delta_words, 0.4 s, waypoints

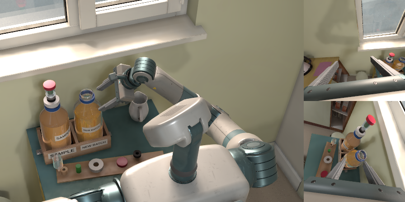R -123 1312 1274, -58 78 24, -14 -38 91, 70. L -511 973 941, -43 59 69, 87 5 49, 128. Base. Camera 1598, 3 72 69, 100 -5 0

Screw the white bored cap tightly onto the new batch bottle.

R right 17 down 81 near 62 tipaway 20 ccw 50 tipright 23 L right 0 tipaway 0 B500500500
